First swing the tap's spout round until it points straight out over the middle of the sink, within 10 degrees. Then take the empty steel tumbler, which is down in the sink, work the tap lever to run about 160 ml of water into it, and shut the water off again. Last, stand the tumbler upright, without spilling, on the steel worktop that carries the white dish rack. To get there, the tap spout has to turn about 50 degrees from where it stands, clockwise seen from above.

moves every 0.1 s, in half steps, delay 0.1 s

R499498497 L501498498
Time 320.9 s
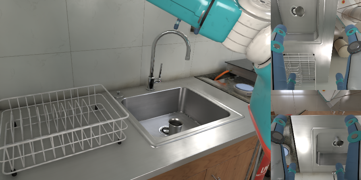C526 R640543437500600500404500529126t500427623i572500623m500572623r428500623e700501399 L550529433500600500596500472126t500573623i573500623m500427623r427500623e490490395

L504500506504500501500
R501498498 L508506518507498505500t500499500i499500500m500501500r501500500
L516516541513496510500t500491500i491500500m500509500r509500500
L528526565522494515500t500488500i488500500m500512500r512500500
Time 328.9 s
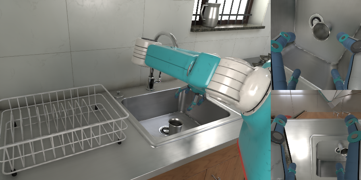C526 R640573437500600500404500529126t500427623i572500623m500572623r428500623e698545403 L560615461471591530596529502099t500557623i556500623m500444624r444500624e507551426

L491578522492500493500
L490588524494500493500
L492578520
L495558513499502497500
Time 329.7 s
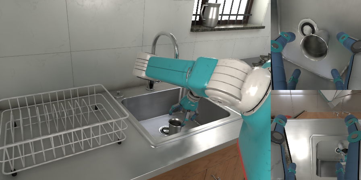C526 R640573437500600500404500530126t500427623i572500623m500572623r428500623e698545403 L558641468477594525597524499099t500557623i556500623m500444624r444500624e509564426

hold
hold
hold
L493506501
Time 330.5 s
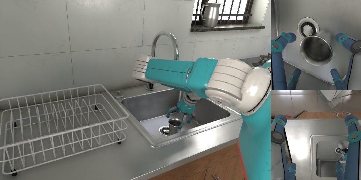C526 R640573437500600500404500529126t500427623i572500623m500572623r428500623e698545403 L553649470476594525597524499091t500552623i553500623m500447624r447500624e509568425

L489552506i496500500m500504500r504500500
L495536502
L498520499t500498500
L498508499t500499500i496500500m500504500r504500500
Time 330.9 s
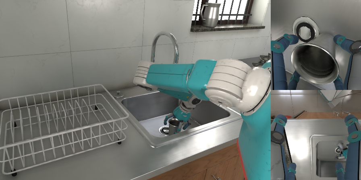C526 R640573437500600500404500529126t500427623i572500623m500572623r428500623e698545403 L552658471477594525597524499087t500550623i549500623m500450624r450500624e510572425

Lt500493500i487500499m500512499r512500499
Lt500499500i497500500m500503500r503500500
Lt500493499i492500499m500509499r509500499
L501496498t500502500i506500500m500495500r495500500
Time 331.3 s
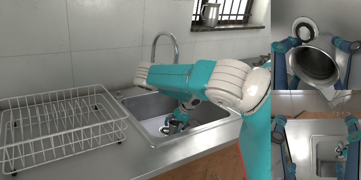C526 R640573437500600500404500529126t500427623i572500623m500572623r428500623e698545403 L552659471477594525597524499076t500546623i542500623m500457623r457500623e510573425

Li506500500m500495500r495500500
hold
hold
hold
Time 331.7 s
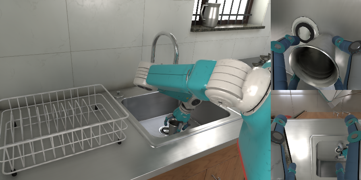C526 R640573437500600500404500529126t500427623i572500623m500572623r428500623e698545403 L552659471477594525597524499081t500548623i547500623m500453623r453500623e510573425

Lt500496500i495500500m500504500r504500500
Lt500488500i488500500m500512500r512500500
Lt500488500i488500500
Lt500488500i488500500m500512500r512500500
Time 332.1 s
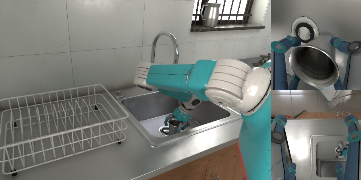C526 R640573437500600500404500529126t500427623i572500623m500572623r428500623e698545403 L552659471477594525597524499069t500541623i542500623m500458623r458500623e510573425

Lt500497499i495500499m500504499r504500499
Lt500493498i489500498m500511497r511500497
Lt500488496i482500495m500519494r519500494
Lt500486496i480500494m500521494r521500494
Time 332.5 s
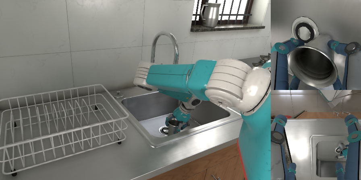C526 R640573437500600500404500529126t500427623i572500623m500572623r428500623e698545403 L552659471477594525597524499061t500537623i537500623m500463623r463500623e510573425

Lm500519495r520500495
L499490502497498497500
L499482508495498496500i482500495
L495476524494500493500
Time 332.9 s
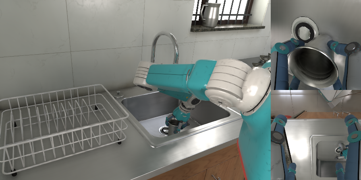C526 R640573437500600500404500529126t500427623i572500623m500572623r428500623e698545403 L552657472478595523597523500059t500536623i536500623m500463622r463500623e510572425

L491476537492500493500
L488482551
L489492560
L489500558
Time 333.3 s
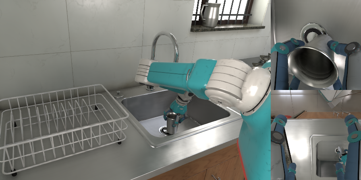C526 R640573437500600500404500529126t500427623i572500623m500572623r428500623e698545403 L550654481481596519598520499059t500536623i536500623m500463622r463500623e512570426

L491502550501502498500
L493502534
L496504516
L499502504
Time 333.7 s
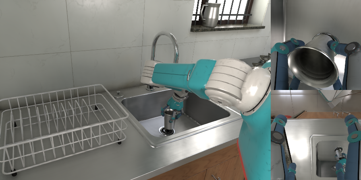C526 R640573437500600500404500529126t500427623i572500623m500572623r428500623e698545403 L548656491482596520598519498059t500536623i536500623m500463622r463500623e517572429

hold
hold
L499502497
L498508499
L500510500
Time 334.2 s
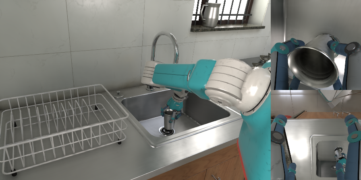C526 R640573437500600500404500529126t500427623i572500623m500572623r428500623e698545403 L548656491482596520598519498059t500536623i536500623m500463622r463500623e517573429

L501508498
L501504498
Lt500490498i486500497m499514497r515500497
Lt500497499i495500499m500505499r505500499
